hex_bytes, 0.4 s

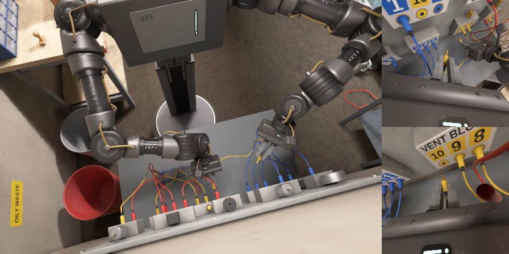R 52 925 81, 31 70 -64, -95 21 -23, 10. L 209 757 162, -35 76 -54, -89 -9 45, 10. Base. Camera 1078, -4 94 33, 100 4 0

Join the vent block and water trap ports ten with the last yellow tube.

8CC8348A77E07EC812FFF800800800800800800FEE800800800
